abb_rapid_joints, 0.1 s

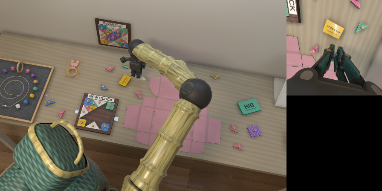R joints 114 6 53 87 -60 -60 -36, 767 125 892, 1 0 -100, 98 20 1, 10. Torso joints 605. Base. Camera 22 -312 2251, 42 22 -88, 51 -86 3
MoveAbsJ [114.3,5.8,52.6,87.0,-60.5,-59.8,-36.3], vmax, fine, tool0;
g_MoveTo 10.3;
Set_torso [605.5];
Set_base [0.0,0.0,0.0];

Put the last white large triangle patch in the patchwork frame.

MoveAbsJ [118.0,5.1,51.0,95.1,-59.8,-55.9,-19.8], vmax, fine, tool0;
g_MoveTo 6.7;
Set_torso [606.5];
